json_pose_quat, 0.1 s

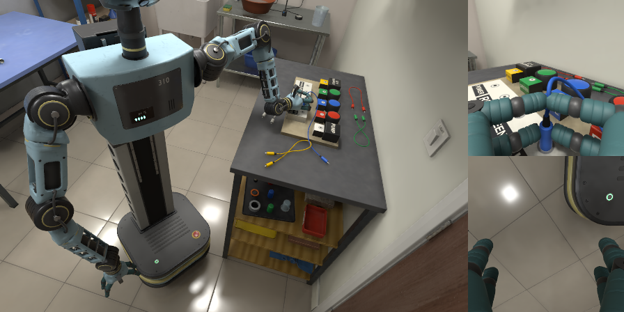R 203 -292 448, 0 0 -100, 0 100 0, 112, tips 19 -66 131, 19 66 131, -19 66 131, -19 -66 131. L 173 755 943, 11 99 -3, 99 -11 0, 0, tips 19 6 106, 19 -6 107, -19 -12 108, -19 12 108. Base. Camera 721 -261 1612, -49 50 -72, 64 76 9
{"right": {"position": [0.203, -0.292, 0.448], "rotation": [0.001, 0.000, -1.000, 0.000], "gripper": 0.112, "thumb": [0.019, -0.066, 0.131], "index": [0.019, 0.066, 0.131], "middle": [-0.019, 0.066, 0.131], "ring": [-0.019, -0.066, 0.131]}, "left": {"position": [0.173, 0.755, 0.943], "rotation": [0.463, -0.535, -0.480, -0.519], "gripper": 0.000, "thumb": [0.019, 0.006, 0.106], "index": [0.019, -0.006, 0.107], "middle": [-0.019, -0.012, 0.108], "ring": [-0.019, 0.012, 0.108]}, "base": [0.000, 0.000, 0.000]}

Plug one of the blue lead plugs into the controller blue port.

{"right": {"position": [0.203, -0.291, 0.449], "rotation": [0.000, 0.000, -1.000, 0.000]}, "left": {"position": [0.173, 0.751, 0.943], "rotation": [0.464, -0.535, -0.478, -0.520], "gripper": 0.023, "thumb": [0.019, 0.021, 0.109], "index": [0.019, -0.021, 0.109], "middle": [-0.019, -0.020, 0.109], "ring": [-0.019, 0.020, 0.109]}}
